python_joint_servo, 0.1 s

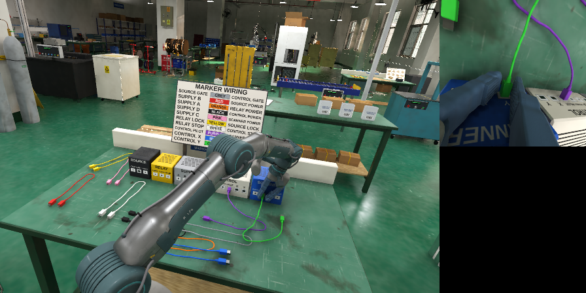R joints 45 54 55 16 81 -37, 559 -432 848, 7 32 -95, 20 92 32, 20. Torso joints 44. Base. Camera -337 -197 1481, 91 -3 -41, 0 -100 8
arm.servo_j([0.784, 0.949, 0.963, 0.279, 1.414, -0.641])
arm.gripper.move(0.020)
torso.move(0.044)
base.move(0.000, 0.000, 0.000)

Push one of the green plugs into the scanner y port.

arm.servo_j([0.785, 0.940, 0.974, 0.279, 1.411, -0.642])
arm.gripper.move(0.028)
